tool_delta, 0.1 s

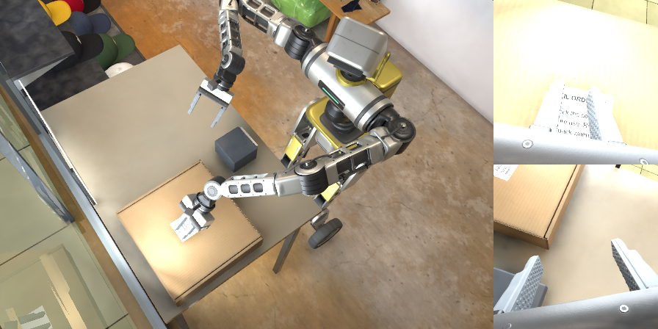R -88 1186 817, -48 71 -52, -87 -30 39, 78. L -145 1312 456, -54 73 -41, -61 0 79, 27. Base. Camera 1403, 5 88 47, 100 -5 0

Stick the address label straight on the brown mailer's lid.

R500500500 L492500499500499500500 B500500500
